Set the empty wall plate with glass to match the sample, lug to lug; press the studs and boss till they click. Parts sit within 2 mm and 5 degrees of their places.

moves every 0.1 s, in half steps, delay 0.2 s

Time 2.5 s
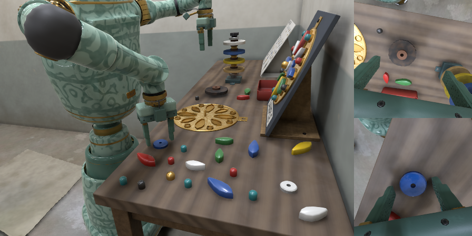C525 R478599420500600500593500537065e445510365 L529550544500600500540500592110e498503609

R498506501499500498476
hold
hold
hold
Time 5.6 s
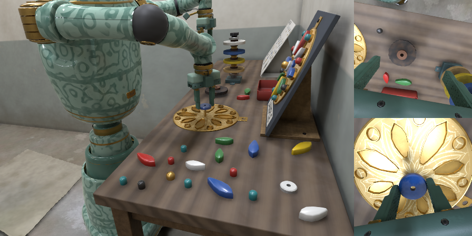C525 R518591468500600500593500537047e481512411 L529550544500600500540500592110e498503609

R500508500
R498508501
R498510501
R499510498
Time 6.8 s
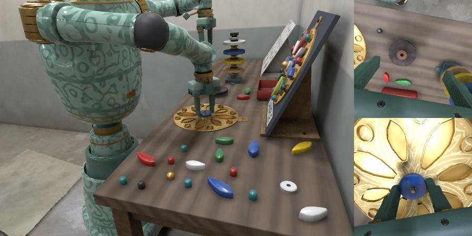C525 R518598468500600500593500537047e481517412 L529550544500600500540500592110e498503609

R500504500
R499502498
hold
hold
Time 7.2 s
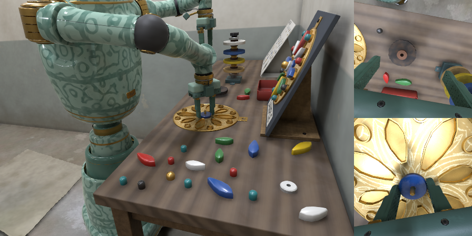C525 R518600468500600500593500537047e481518412 L529550544500600500540500592110e498503609

R498500501500500500510
R498500501500500500509
hold
R499484498
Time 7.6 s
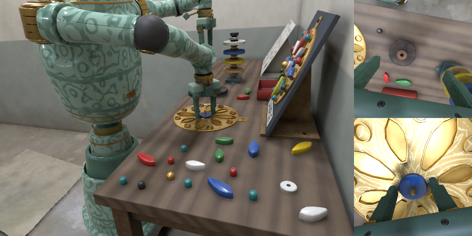C525 R518600468500600500593500537056e481518412 L529550545500600500540500592110e498503609

R498462496
R492448477500504500500
R478446449500508500500
R466460414500512500500
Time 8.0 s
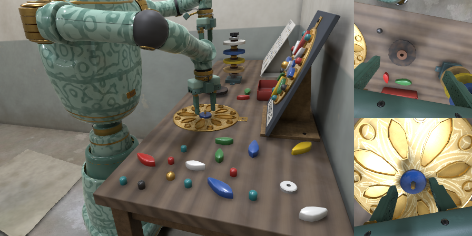C525 R518595467500600500593500537056e481515411 L529550545500600500540500592110e498503609

R458480392501514502479
R454492380501514502500
R453498376501516502500
R452500379499516503500
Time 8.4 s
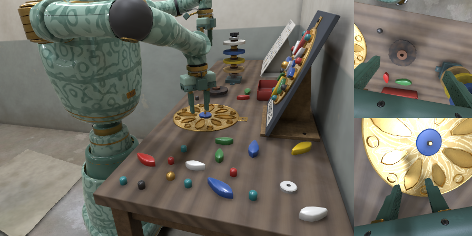C525 R511587448501600500596499528034e474508394 L529550544500600500540500592110e498503609

R454502384498514501500
R458506398498512501500
R463512413499510503500
R475518437501508502500
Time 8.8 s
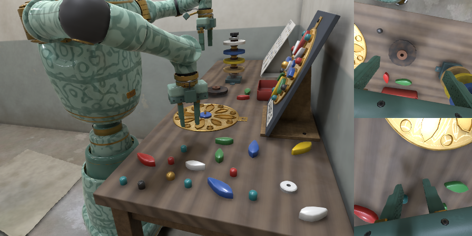C525 R501587422501600500598499518035e458505374 L529550544500600500540500592110e498503609

R484522461500506500500
R491518480
R497508495
hold
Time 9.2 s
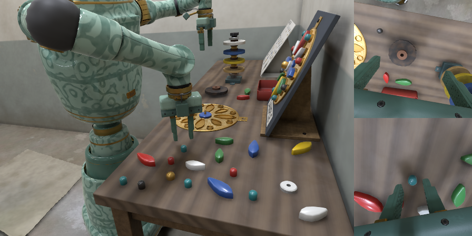C525 R497592410500600501599500512035e447507366 L529550544500600500540500592110e498503609

R500500500
hold
R500506500
R498518501
R497524499
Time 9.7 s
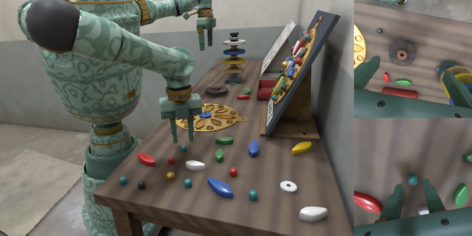C525 R497592409500600500599500512035e447507366 L529550544500600500540500592110e498503609

R497524499
R500520500
R500514500500500500474
R498508501
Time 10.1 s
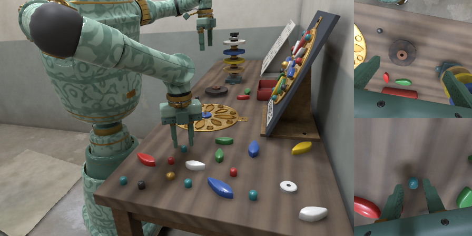C525 R496597409500600500599500512035e447510366 L529550544500600500540500592110e498503609

hold
hold
hold
R498490501
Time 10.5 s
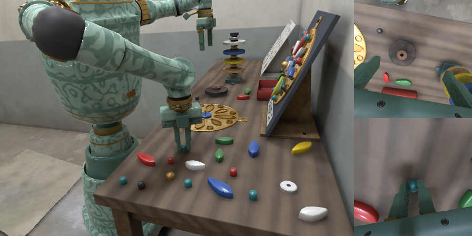C525 R496599409500600500599500512017e448511367 L529550544500600500540500592110e498503609

R499470503
R500452520
R501444544
R503454572
R504472598
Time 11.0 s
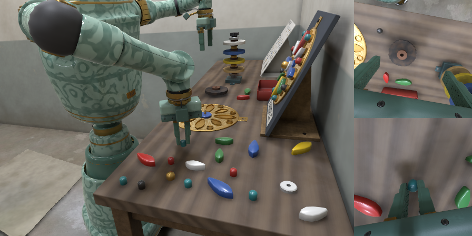C525 R496593411501600500599499512017e447508366 L529550544500600500540500592110e498503609

R504488611
R504496615
R505498617
R505500617
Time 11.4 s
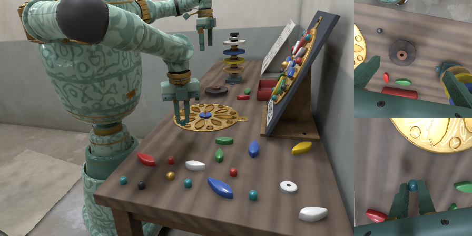C525 R497586427500600500599500512017e459506375 L529550544500600500540499592110e498503609

R505500617
R506500615
R503500609
R502504603
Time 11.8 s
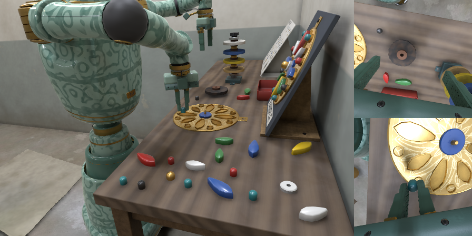C525 R498586456500600500599500512017e473509392 L529550544500600500540499592110e498503609

R503512587
R502522570
R502528546
R502528523
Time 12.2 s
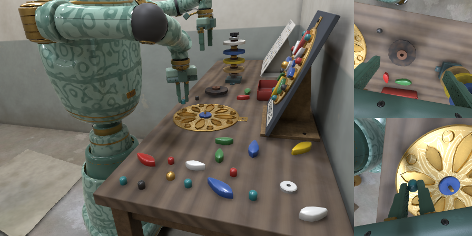C525 R498588479500600500599501512017e482512412 L529550545500600500540500592110e498503609

R502520508
hold
hold
hold
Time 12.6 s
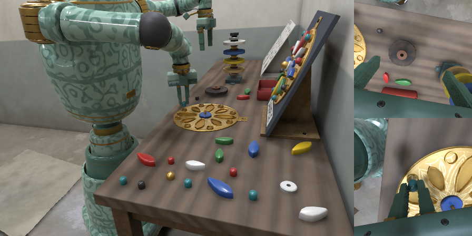C525 R498593486500600500599500512017e483517418 L529550544500600500540500592110e498503609

hold
R499500498
R499504498
R499508498
R500510500
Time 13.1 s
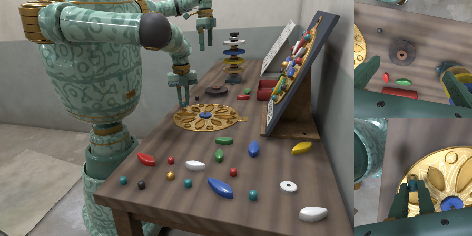C525 R498594486500600500599500512017e483517418 L529550545500600500540500592110e498503609

R500510500
R498510501
R498510501
R500510500
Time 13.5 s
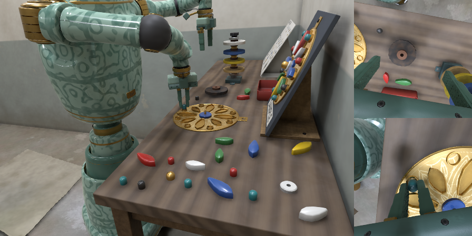C525 R498596486500600500599500512017e483518418 L529550545500600500540500592110e498503609

R499510498
R499510498e497514499
R499514498
R499516498
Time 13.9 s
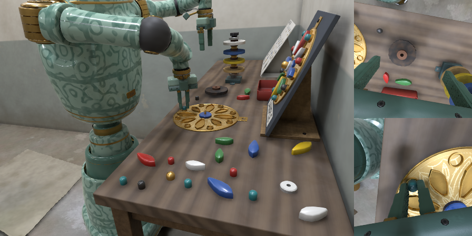C525 R498598486500600500599500512017e482520419 L529549545501600500540500592110e498503609

hold
R499510498
R499504498
R499500498
R499496498
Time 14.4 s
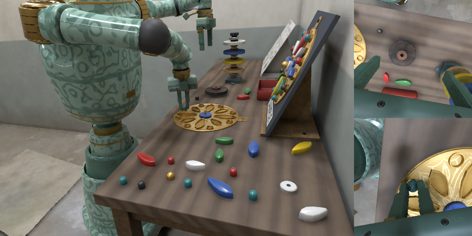C525 R498598486500600501599500512017e482521418 L529550545500600500540500592110e498503609

hold
R500494500
hold
hold
R500498500
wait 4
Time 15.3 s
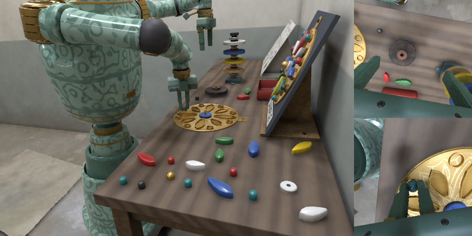C525 R498598486500600500599500512017e482521419 L529550545500600500540500592110e498503609

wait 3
R500500500500500500510
R500500500500500500509
hold
hold
R497498499
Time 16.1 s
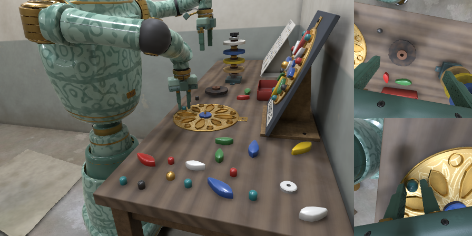C525 R498598486500600500599500512026e482521419 L529550545500600500540500592110e498503609

R498480496
R501456493
R507450468500504500500
R516460431500508500500
R521476399500512500500
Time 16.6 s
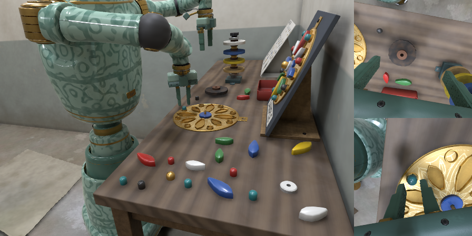C525 R499592484500600500599500512026e483517417 L529550545500600500540500592110e498503609

R526490382500512500515
R528496376498512501500
R528498376498512501500
R529500374498512501500
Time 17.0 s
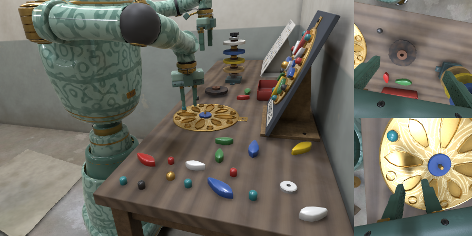C525 R504588461500600501600500503041e477512400 L529550544500600500540500592110e498503609

R528500372500512500500
R529498374500514500500
R527498374498514501500
R527500379498512501500
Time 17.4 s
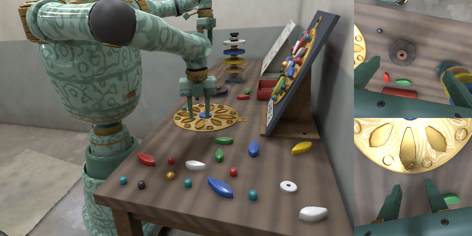C525 R511588433500600501600500494041e467509383 L529550544500600500540500592110e498503609

R527500383497510499500
R522504397499510498500
R518510416500510500500
R512518441498506501500
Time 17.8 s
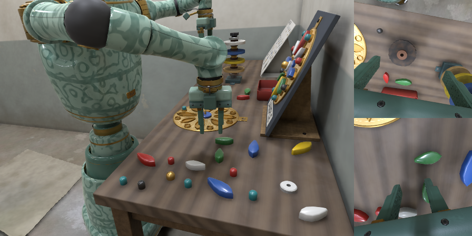C525 R518588407500600500599500485041e459508375 L529550544500600500540500592110e498503609

R508522465497504499500
R504518485
hold
hold
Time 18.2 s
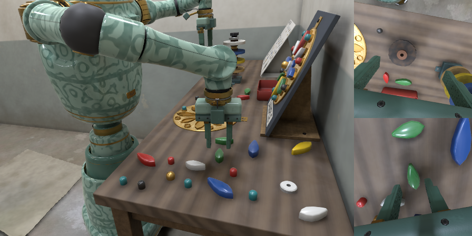C525 R520592396500600500598500480041e457510373 L529550544500600500540500592110e498503609

hold
hold
R498512501
R498524501
R500526500
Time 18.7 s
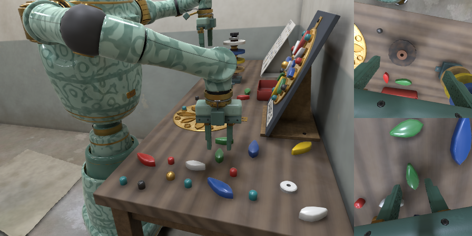C525 R521593396500600500598500480041e457511373 L529550544500600500540500592110e498503609

R500522500500498500500
R498516501
R498512501500500500476
hold
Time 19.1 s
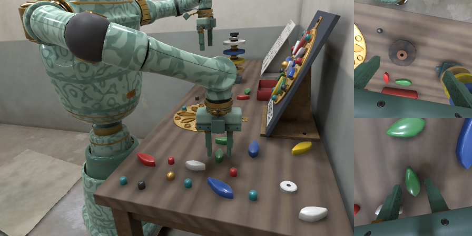C525 R520598396500600500598500481041e458514374 L529550544500600500540500592110e498503609

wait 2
R500496500
R499480503500504500500
R497458508500508500500
R491446528500518500500
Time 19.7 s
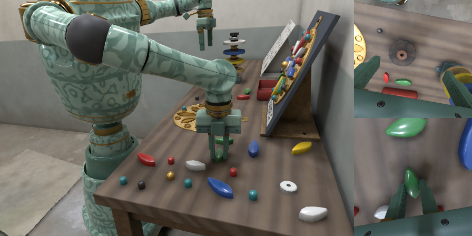C525 R520599396500600500598500481023e458515374 L529550544500600500540500592110e498503609

R484446554502528499500
R475462583500536500500
R467480604500542500500
R465492614500542500500
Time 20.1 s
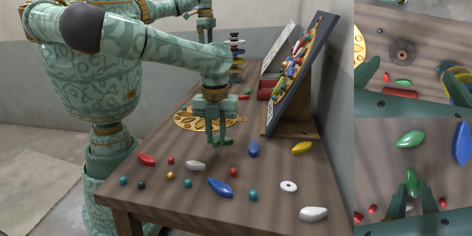C525 R519589402501600500595499468023e457509373 L529550544500600500540500592110e498503609

R464498616503542501500
R464500615503544501500e534524535
R465500614500544500500e537528540
R467502608500540500500
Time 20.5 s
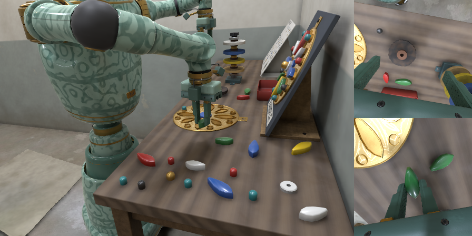C525 R511586426500600500580500440023e462510378 L529550545500600500540500592110e498503609

R470506600500538500500
R475516583502532499500
R479524563502526499500
R487528537502518499500
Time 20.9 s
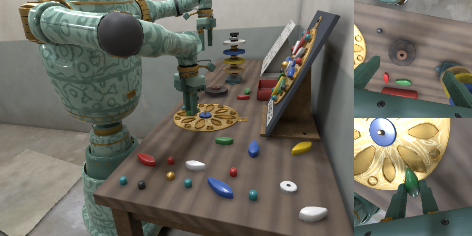C525 R503587450500600499557499418023e470516388 L529550545500600500540500592110e498503609

R493528519500512500500
R496516506
R498504501
hold
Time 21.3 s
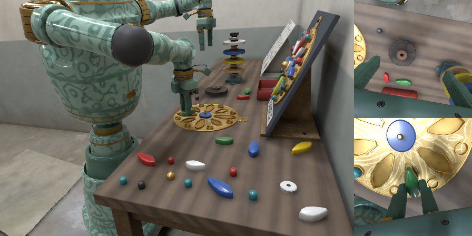C525 R500592459500600500545500411023e473522394 L529550545500600500540500592110e498503609

hold
hold
R500504500
R498508501
R498508501
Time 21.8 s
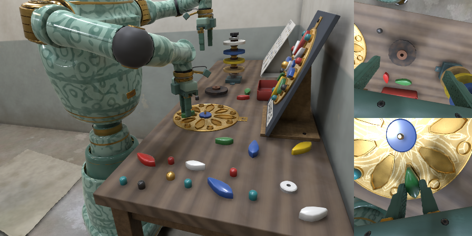C525 R500594459500600500544500410023e473523394 L529550545500600500540500592110e498503609

R497508499
R499508498
R500506500
R500506500
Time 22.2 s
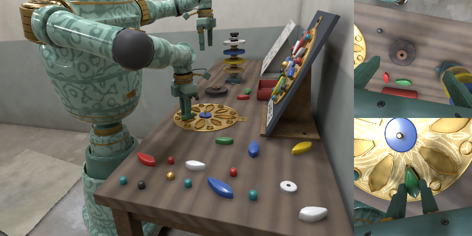C525 R500596459500600500544500410023e473524395 L529550545500600500540500592110e498503609

R498506501
R498506501
R500506500
R500506500
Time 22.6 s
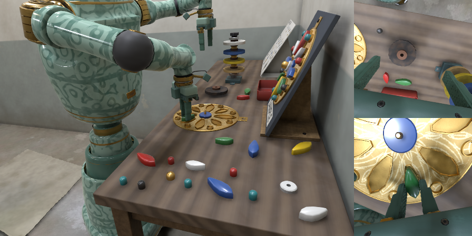C525 R500598459500600500543500410023e472525395 L529550545500600500540500592110e498503609

hold
hold
R498502501500500500510
R498502501500500500509
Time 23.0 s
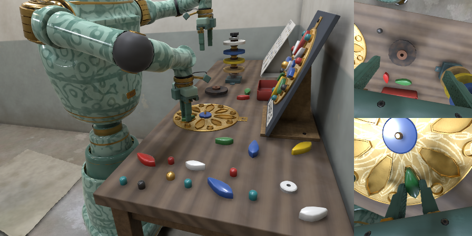C525 R500598459500600500544500410023e472525395 L529550544500600500540500592110e498503609

R500500500
hold
R499488498500502500500
R496468497500504500500
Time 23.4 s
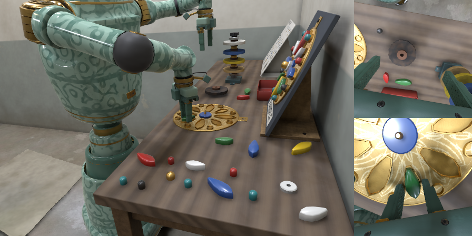C525 R500599460500600500544500410032e472526395 L529550544500600500540500592110e498503609

R490454483500512500500
R479452457500528500500
R467464429500542500500
R456480408500552500500
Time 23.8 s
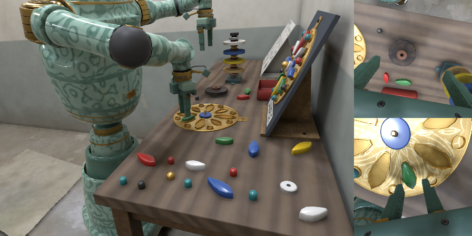C525 R499591457500600500537500407032e472522393 L529550545500600500540500592110e498503609

R449492396500556500514
R447498392501556502500
R449500392501556502500
R449500392498558501500
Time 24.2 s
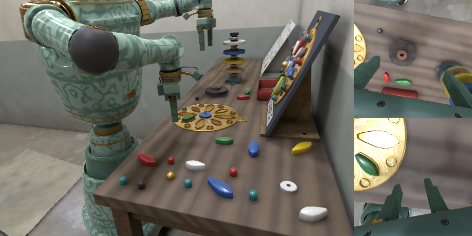C525 R489587436501600500498500400046e458520375 L529550544500600500540500592110e498503609

R448502394498556501500
R450502400500552500500
R456506412499546503500
R466512428499538503500
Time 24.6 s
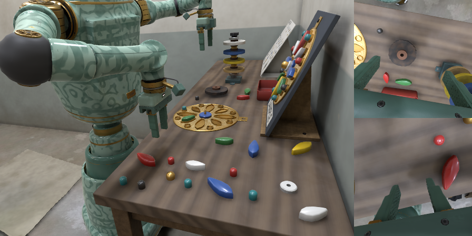C525 R479588412501600500456501410046e433519361 L529550544500600500540500592110e498503609

R475518448498530501500
R483522468500520500500
R492518484500510500500
hold
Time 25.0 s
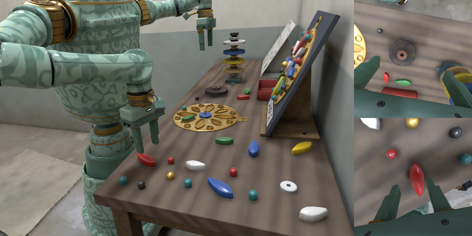C525 R472591398500600500434500425046e416519356 L529550544500600500540500592110e498503609

hold
R498498501
hold
R498506501
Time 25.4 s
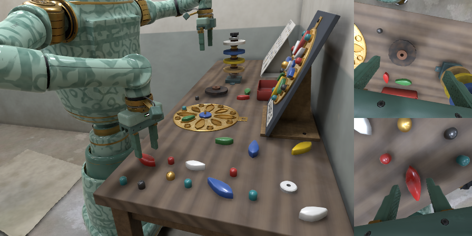C525 R472592396500600500432500427046e414519356 L529550544500600500540500592110e498503609

R499518503
R499526503500502500500
R498524501
R500520500
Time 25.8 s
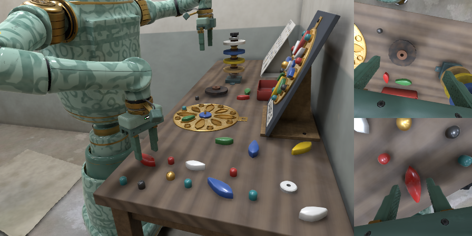C525 R471595397500600500432500427046e414520356 L529550544500600500540500592110e498503609

R500514500
R500508500500500500476
hold
hold
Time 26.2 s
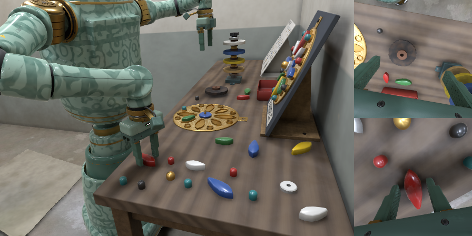C525 R471599397500600500431500427046e415522357 L529550544500600500540500592110e498503609

hold
R500488500
R501468502500498500500
R513452514500494500500
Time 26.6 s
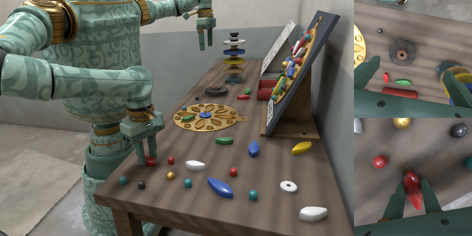C525 R471599397500600500431500427028e415522357 L529550544500600500540500592110e498503609

R530444530500492500500
R553452550500490500500
R572472568500486500500
R583488578498486501500e617504537
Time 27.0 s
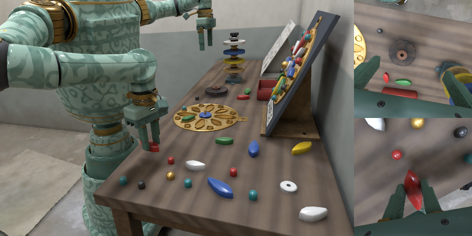C525 R476589401500600500435500424028e418520357 L529549544501600500540500592110e498503609

R585494581500486500500e615504547
R586498583501486497500
R586500583501486497500
R587498581499486498500
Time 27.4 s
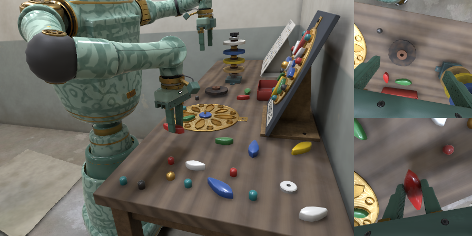C525 R494586419499600500443499418028e442520365 L529550544500600500540499592110e498503609

R587498581499486498500
R585498581501486497500
R585500581501486497500
R583502578501486497500
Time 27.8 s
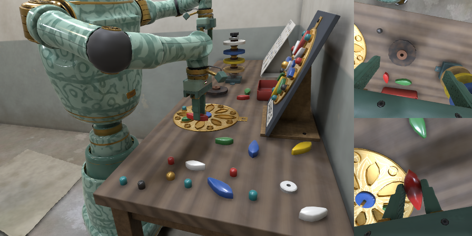C525 R513586437499600499453499412028e463522381 L529550544501600500540499592110e498503609

R579504573501486497500
R568510563501488497500
R554520549501490497500
R538528533
